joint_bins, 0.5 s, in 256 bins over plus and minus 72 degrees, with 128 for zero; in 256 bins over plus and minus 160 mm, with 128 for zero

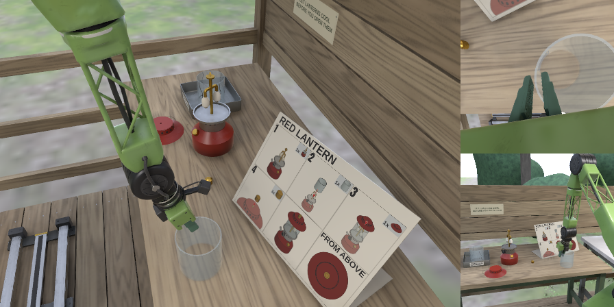R joints 17 39 135 0 -14 0, 676 -189 80, 32 -10 -94, -30 -95 0, 17. Torso joints 632. Camera 368 -642 800, 52 54 -66, 72 -69 0

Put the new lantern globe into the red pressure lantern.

128 128 128 128 128 128 0 128
